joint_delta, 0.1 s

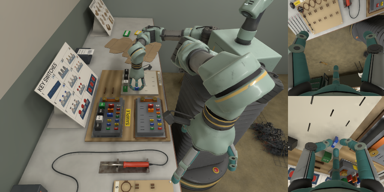R joints 78 39 -79 109 -138 118 130, 471 -174 56, 0 0 -100, 18 98 0, 24, tips 0 -19 147, 17 10 147, -17 10 147. L joints 114 -10 75 86 -59 -141 61, 430 438 353, 0 0 -100, 0 -100 0, 142, tips 0 82 147, 71 -41 147, -71 -41 147. Torso joints 306. Base. Camera 617 605 754, -17 -69 -70, -98 21 4

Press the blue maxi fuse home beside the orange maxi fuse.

R490500498499494491502490t500506500i495497499m505497500 B500500500
